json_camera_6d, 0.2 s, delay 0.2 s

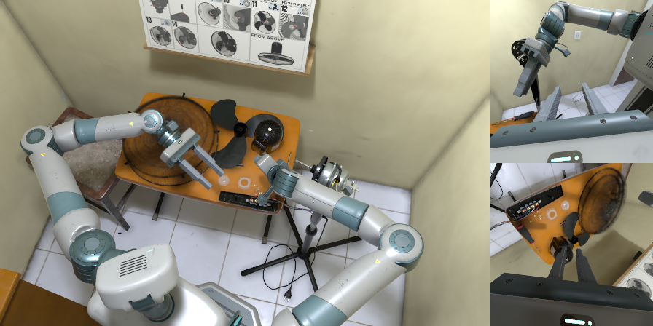R 54 -3 1492, -25 -24 94, -64 -69 -35, 23. L -96 49 1385, 73 68 2, -56 62 -55, 53. Base. Camera 2259, -3 -44 -90
{"right": {"position": [0.054, -0.003, 1.492], "rotation": [-0.726, 0.687, -0.024, -0.639, -0.687, -0.347], "gripper": 0.023}, "left": {"position": [-0.096, 0.049, 1.385], "rotation": [0.391, -0.390, -0.833, -0.559, 0.619, -0.552], "gripper": 0.053}, "base": [0.000, 0.000, 0.000]}

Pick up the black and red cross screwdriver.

{"right": {"position": [0.053, -0.015, 1.599], "rotation": [-0.976, 0.218, -0.001, -0.195, -0.875, -0.443], "gripper": 0.013}, "left": {"position": [-0.096, 0.048, 1.384], "rotation": [0.392, -0.388, -0.834, -0.562, 0.617, -0.551], "gripper": 0.053}, "base": [0.000, 0.000, 0.001]}
